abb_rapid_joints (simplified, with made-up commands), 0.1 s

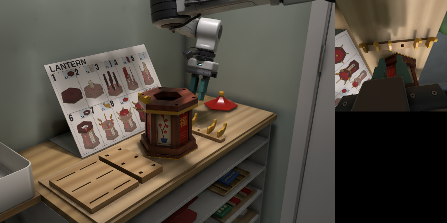R joints -24 79 106 90 -73 -90 14, 762 -118 127, 0 30 -95, -99 -10 -3, 24. Torso joints 523. Base. Camera 92 784 527, 62 -69 -38, -75 -66 -1
MoveAbsJ [-24.2,79.4,106.4,90.0,-73.0,-90.2,14.5], v10, fine, tool0;
g_MoveTo 24.4;
Set_torso [523.4];
Set_base [0.0,0.0,0.0];

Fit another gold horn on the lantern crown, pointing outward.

MoveAbsJ [-21.5,77.1,108.1,86.3,-70.9,-88.8,19.3], v200, fine, tool0;
Set_base [0.1,-0.1,0.0];
